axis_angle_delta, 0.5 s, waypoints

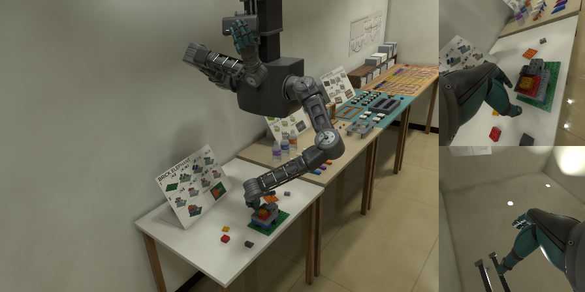R 396 159 1702, 11 -41 91, 63 73 25, 96, tips 15 -12 123, 21 106 124, 4 106 125, -13 107 122. L 387 189 884, 0 1 -100, 66 75 1, 34, tips 15 -13 125, 15 -80 126, 6 -44 74, -10 -40 66. Base. Camera 1350 999 1862, -62 -64 -44, -68 73 -11

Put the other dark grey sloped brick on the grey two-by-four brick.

right position: 0.0 0.0 0.0; thumb: 0.0 0.0 0.0
left position: 7.9 2.7 -4.0; rotation: -0.01 0.00 1.00 35.7; gripper: 3.4; thumb: 0.0 0.0 0.0; index: 0.0 0.0 0.0; middle: 0.0 0.0 0.0; ring: 0.0 -0.1 -0.1
base: 0.0 0.0 0.0
